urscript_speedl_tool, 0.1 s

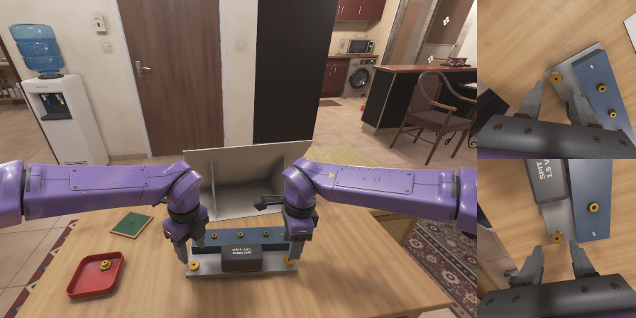R 137 474 372, 0 100 0, -4 0 100, 45. L -119 474 359, 0 100 0, 61 0 79, 45. Base. Camera 568, 0 50 86, 100 0 0

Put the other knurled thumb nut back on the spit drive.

speedl(in_tool([-0.002, 0.005, 0.096, -0.04, 0.01, 0.11]), a=5) # right
rq_move(147) # right
speedl(in_tool([0.005, 0.004, 0.107, 0.06, -0.05, 0.09]), a=5) # left
rq_move(147) # left
set_base([0.000, 0.000, 0.00])
